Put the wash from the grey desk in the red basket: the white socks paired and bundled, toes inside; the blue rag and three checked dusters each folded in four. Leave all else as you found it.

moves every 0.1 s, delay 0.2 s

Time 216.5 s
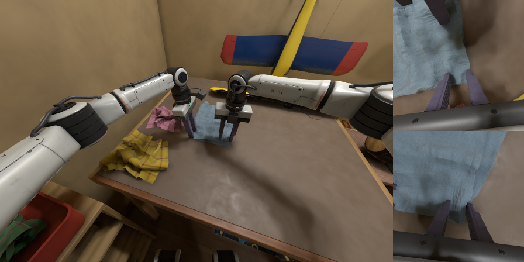C545 R532613349497600501599503483037e587536297 L496612356520598493469500405032e437548302 E500545

R496504501499500500490 L500505503500500500490
R497504500500500501490 L500505502500500500490
R498503500500500501490 L500506501500500500493
R499503500499500500491 L500506501500500500493
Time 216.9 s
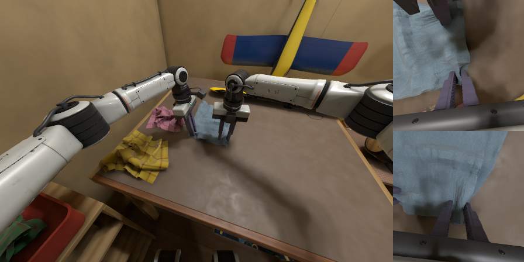C545 R531613349497600500599503483017e586536297 L496612357520598493469499405013e438547302 E500545

R499504500499500500492
R500504500500500500495
hold
hold
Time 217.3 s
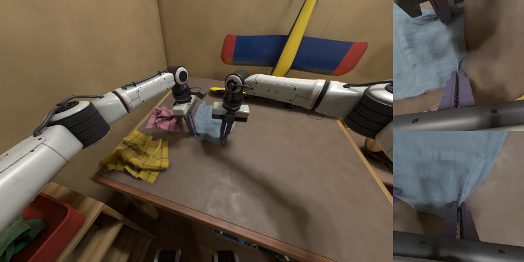C545 R530613349497600500598503483007e586536297 L496612357520598493469500405005e438547302 E500545

hold
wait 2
R501498500500500503500 L499500500
R501491500500500505500 L499493500
R500484500501500506500 L500485500
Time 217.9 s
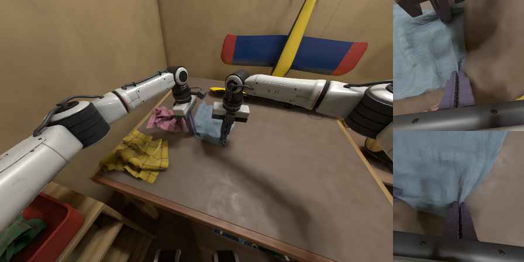C545 R530613349497600501598503483003e587536297 L496612357520598493469500405005e438547302 E500545

R500481500501500507500 L500480500
R500483500501500507500 L499481500
R501486500500500505500 L500485500
R500492500500500503500 L500491500
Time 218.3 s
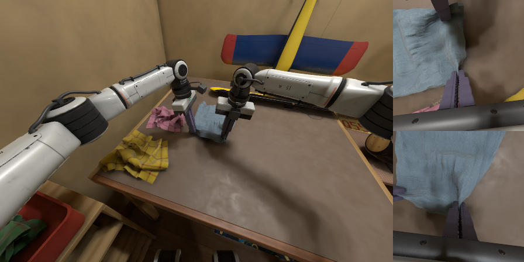C545 R530605349486599502597515483003e593534294 L496604357520598493469499405004e437544302 E500545

hold
hold
hold
hold
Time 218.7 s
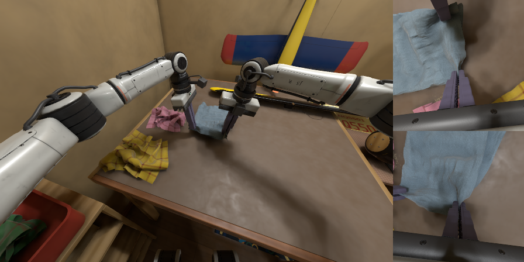C545 R530603349483598502597517483003e594534293 L496602357520598493469499405004e438543302 E500545

R502489499502501500500 L501488500502500500500
R503476499503502501500 L503474501503500499500
R504465498504502502500 L503463502504500499500e495480501
R504461498505502502500 L504458502505500499500e497477501
R504459498505503501500 L504456501505500499500e498478500
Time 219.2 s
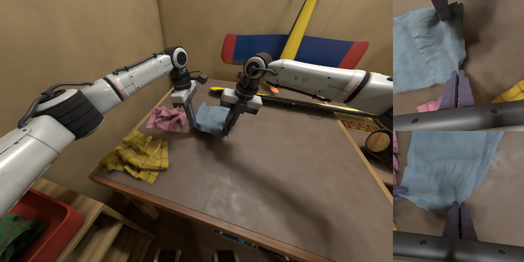C545 R531594348481598507596520482003e598530291 L497592357521598497469504405004e436538302 E500545

R505458498505503501500 L504456500505500498500e497479499
R505458497505503501500e508479490 L504456498505500498500e496478498
R504458495505503500500 L504456496505500499500
R504457492505502500500 L503455494505500499500
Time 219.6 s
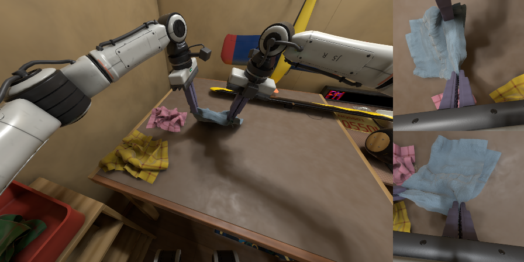C545 R533574347480597516595523479003e602521287 L499572357524597505469512406004e434528302 E500545

R504456490505502500500 L503455493505500498500
R504457490505503500500 L503456492505500498500
R503461490505503499500 L502459491505500498500
R503467491504502499500 L502467492504500499500
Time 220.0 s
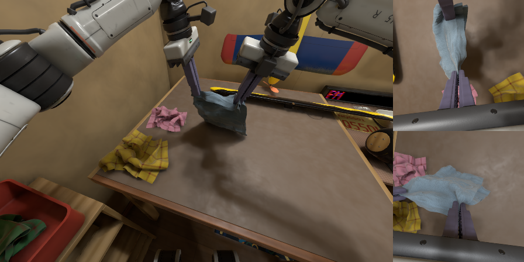C545 R534557344480595524594525478003e604513283 L501554355526596512470519407004e433519300 E500545

R502474493503502500500 L501474495503500499500
R501486497502501500500 L501486498502500500500
R501496499 L500496500
hold
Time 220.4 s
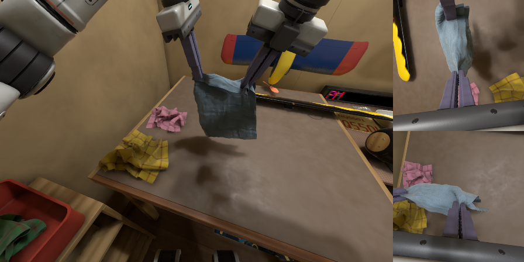C545 R535544341482593531594526477003e605508280 L502540352528595517470525408004e433514299 E500545

hold
hold
hold
hold
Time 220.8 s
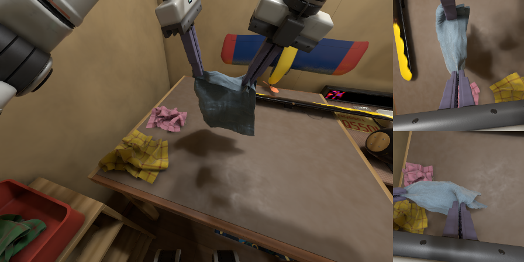C545 R535544340482593531594526477003e605508280 L502540351527595517470526408004e433513298 E500545

hold
hold
hold
hold
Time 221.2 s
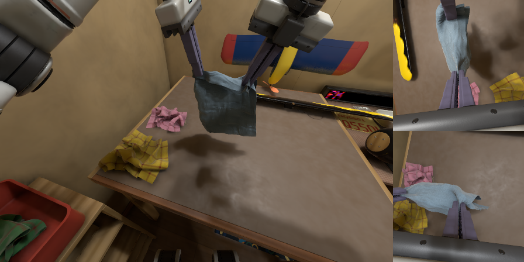C545 R535544340482593531594526477003e605508280 L502540351527595517470526408004e433513298 E500545

hold
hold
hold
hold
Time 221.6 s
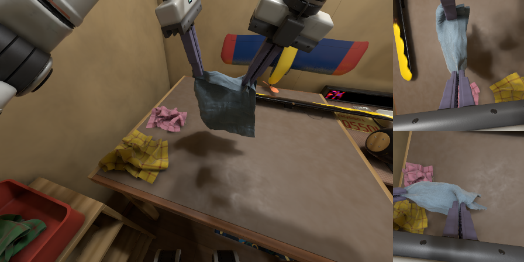C545 R535544340482593531594526477003e605508280 L502540351527595517470526408004e433513298 E500545

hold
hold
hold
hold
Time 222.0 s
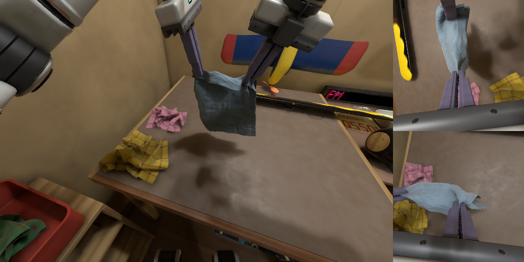C545 R535544340482593531594526477003e605508280 L502540351527595517470526408004e433513298 E500545

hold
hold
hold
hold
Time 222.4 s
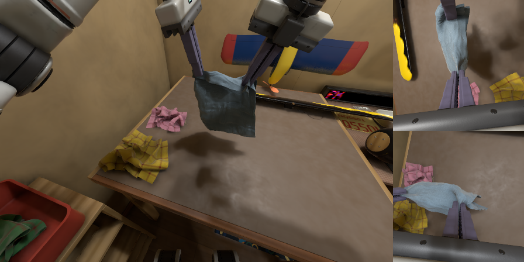C545 R535544340482593531594526477003e605508280 L502540351527595517470526408004e433513298 E500545

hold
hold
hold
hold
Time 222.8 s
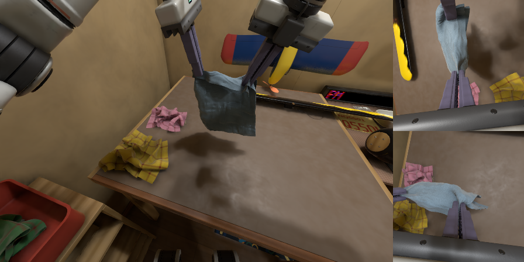C545 R535544340482593531594526477003e605508280 L502540351527595517470526408004e433513298 E500545

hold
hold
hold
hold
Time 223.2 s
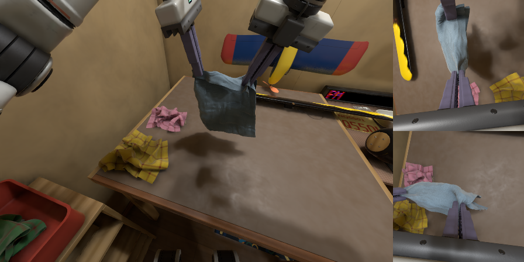C545 R535544340482593531594526477003e605508280 L502540351527595517470526408004e433513298 E500545

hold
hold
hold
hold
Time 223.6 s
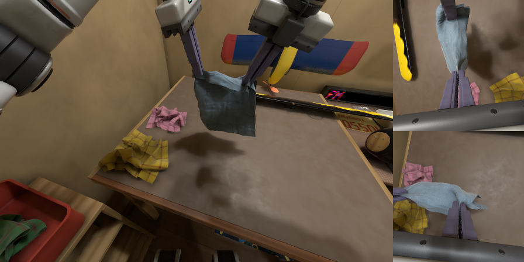C545 R535544340482593531594526477003e605508280 L502540351527595517470526408004e433513298 E500545

R500511499501501499500 L499510498501500499500e488504500
R499522497502501499500 L498521496502500499500
R499530496502500499500 L498529495503500499500
R500534495502501498500 L498533493503500499500
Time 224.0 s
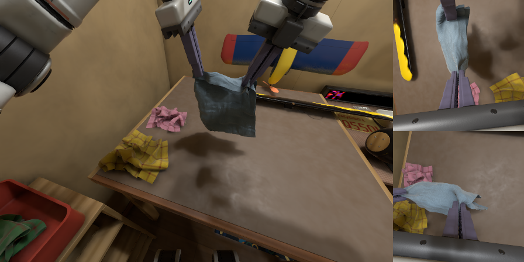C545 R535547340483593532594525476003e606510280 L502543351528594519470527408004e429516299 E500545

R499534493 L497534491
R498533490500500498500e506508498 L496533488
R497532485499499498500 L495533483
R495531480498499498500 L493532479499500501500
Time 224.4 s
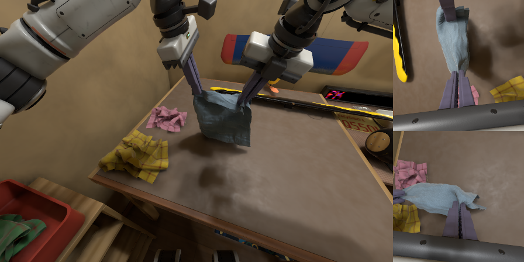C545 R535561337485593535594524476003e609515279 L501557347529593522471531409004e420525299 E500545

R493531475496499498500 L492532475
R493531473495499497500 L492532472498500501500
R492530473495498497500 L491531472497500501500e482514494
R492530473495498498500 L491531472496500501500e484512494
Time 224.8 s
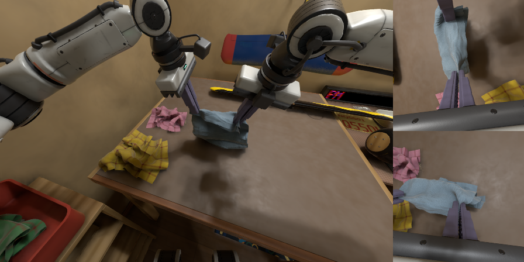C545 R532576327488595530595519477003e610518280 L498572336529593521471529409004e412533297 E500545

R493529473494498498500 L492531471496500501500
R493528472494499498500 L491530471495500502500
R493528472493499498500 L491529471494500502500
R493527473493498498500 L491528471493500502500
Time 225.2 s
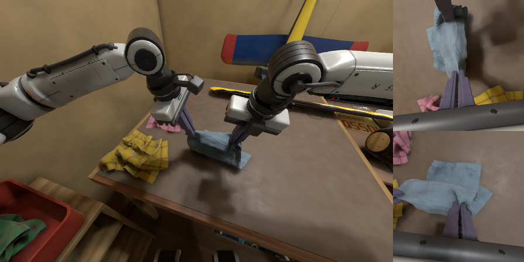C545 R528589315490597522596515478003e608522283 L494585324527595516470524408004e405539295 E500545

R493525474493498499500 L491527473493500502500
R493523475493499499500e492506507 L492526474493501503500
R493522476494499498500 L492525475493501503500
R493520476494499498500 L492525476493500502500
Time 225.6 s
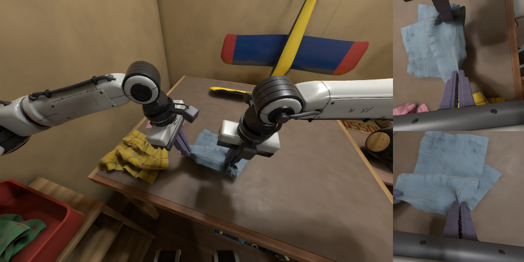C545 R525600303491599512597511479003e605526286 L491597312524597507470514406004e402545293 E500545

R493519477494499498500 L492524476493500502500
R494518479495498498500 L493521478494500502500
R495515482496499499500 L494518482495500502500
R496511486496499499500 L495514486495500502500
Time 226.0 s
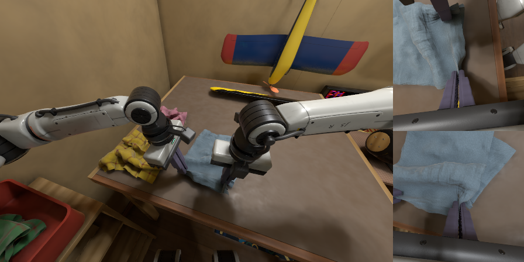C545 R522608293494600504598506481003e600530290 L487607302522598498469504405004e400550290 E500545

R497506493 L497508492
R499502498
hold
hold
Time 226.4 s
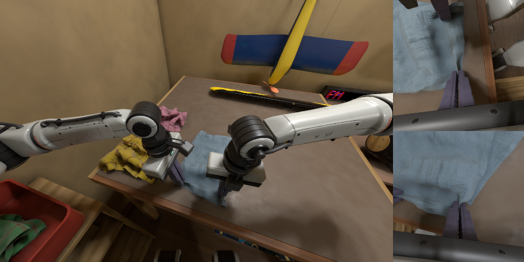C545 R520611289495600500598505481003e597532291 L486611298520598493469500405004e399552290 E500545

R504501499500500500511 L498501497500500500508
R507501499500500499525 L498502494500500500521
R509502499 L497503493
R511502498499500498539 L496503493500500501534
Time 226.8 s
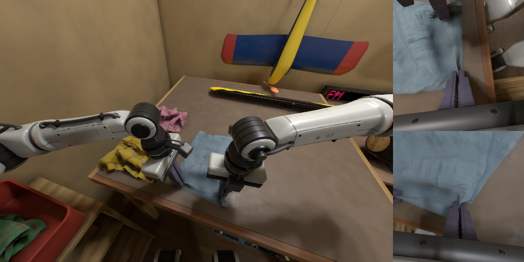C545 R522612289495600501598505481014e599532291 L486611296520598494469500405012e398553289 E500545

R507501499500500498500 L498501494
R504500500 L499502496
R502500500
R501499500 L500500498
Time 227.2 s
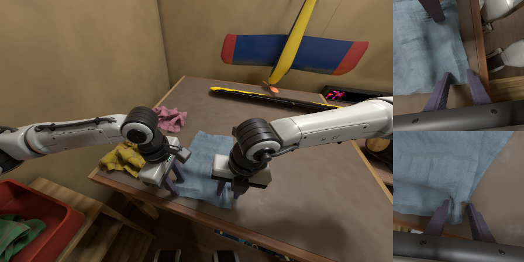C545 R525612289497600500598503481042e600532290 L485611295520598494469500405038e397553288 E500545

R501492500 L500494499
R501484501 L500486501
R502479501 L500479501
R503477502 L500476502500500500503e502484504
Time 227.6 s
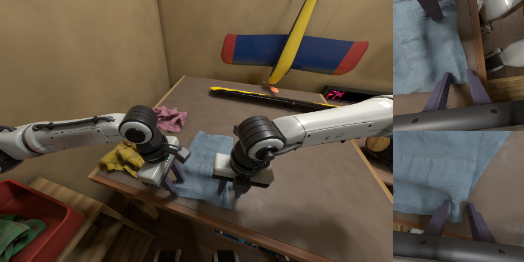C545 R525608289497600500598503481042e601530289 L484608294520598494469500405038e397551289 E500545

R506478504 L499478504
R510481507499501500500e511489491 L498480506500500500505
R518484512499502501500e517491485 L496482510
R524485517500502501500 L494483514
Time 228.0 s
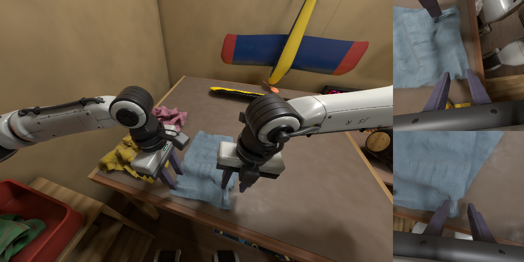C545 R529598291497600500598503480042e605525286 L484598296520598494469500405043e398546290 E500545

R529486521501502501500 L494483518
R533486525501502501500 L493483521500500500503
R536486527500502501500 L492484522
R536487527500503502500 L492485522
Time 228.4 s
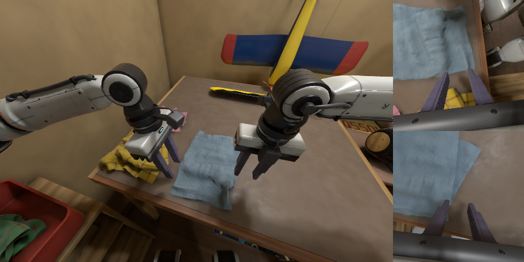C545 R543592301495600501597505477042e615524276 L481590305520598493469500405046e397542290 E500545

R534489525501503502500 L492487521
R532491523501502501500 L493488520500500500504
R526492520500502500500 L494490516
R520493515500502500500 L495492512
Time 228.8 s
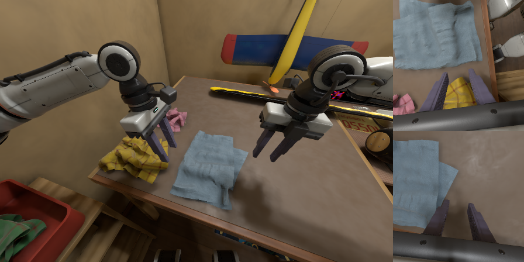C545 R556587311492600502596508474042e623526267 L478585313520598493469500405050e397539290 E500545

R511496508 L497496507
hold
hold
hold
